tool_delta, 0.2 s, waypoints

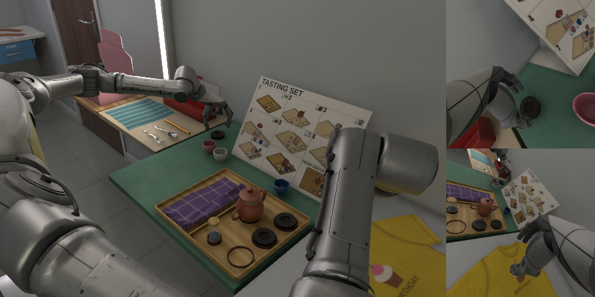R 242 488 530, 0 100 2, 8 -2 100, 60, tips 12 13 134, 26 88 136, 7 89 135, -11 43 71. L -37 646 1236, 1 100 1, -94 2 -34, 65, tips 12 -10 134, 26 -91 135, 7 -92 135, -11 -43 71. Base. Camera 698, -1 52 85, 100 2 0

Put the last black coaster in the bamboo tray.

R500500500t500500500i500500500m500500500r500500500 L499500520500500500501t500500500m500500500r500499500 B500500500
